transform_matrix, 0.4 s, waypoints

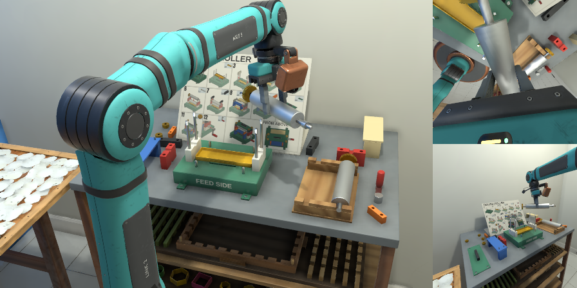R 497 -328 233, -16 -9 -98, 50 -87 0, 43. Base. Camera -545 -185 737, 86 1 -50, -2 -100 -5
matrix: 0.855 0.495 -0.156 0.497 0.487 -0.869 -0.089 -0.328 -0.179 0.000 -0.984 0.233; gripper: 0.043
base: 0.000 0.000 0.000

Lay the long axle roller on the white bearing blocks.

matrix: 0.485 0.870 -0.088 0.537 0.857 -0.493 -0.152 -0.228 -0.175 -0.002 -0.985 0.258; gripper: 0.033
